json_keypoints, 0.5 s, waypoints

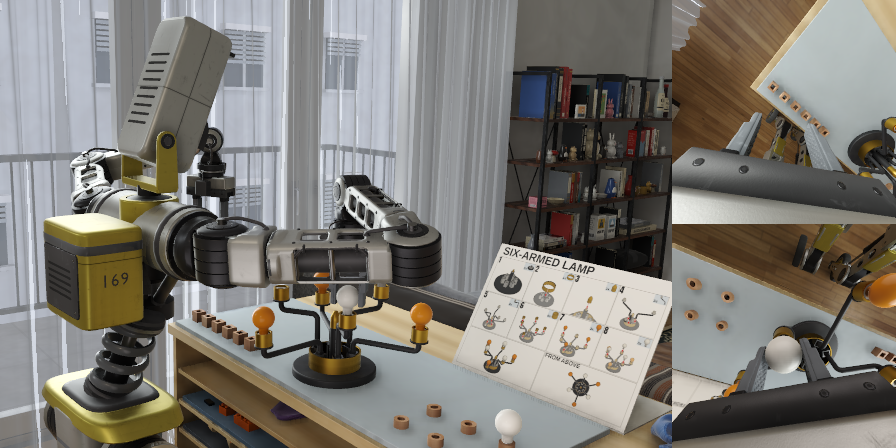R 352 -193 213, -1 1 -100, -52 85 1, 44. L 391 349 268, 0 1 -100, 43 -90 0, 60. Base. Camera -585 -1176 613, 66 73 -18, 74 -67 3
{"right": {"points": [353.4, -193.5, 332.7, 369.0, -219.9, 212.5, 335.9, -165.7, 213.0]}, "left": {"points": [390.4, 348.7, 387.6, 407.8, 313.2, 267.5, 373.2, 385.5, 267.8]}, "base": [0.0, 0.0, 0.000]}

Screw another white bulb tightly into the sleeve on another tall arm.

{"right": {"points": [353.6, -193.0, 331.6, 336.8, -218.1, 211.5, 369.3, -165.7, 211.8]}, "left": {"points": [390.6, 348.7, 387.4, 408.0, 313.1, 267.3, 373.4, 385.4, 267.6]}, "base": [0.0, -0.1, 0.000]}
